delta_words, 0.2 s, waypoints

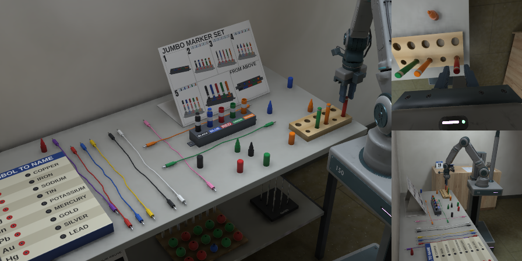R 518 950 1538, 0 100 -1, 84 0 54, 32. Base. Camera 1055, -1 58 82, 100 2 0

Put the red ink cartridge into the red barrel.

R right 0 close 32 B500500500
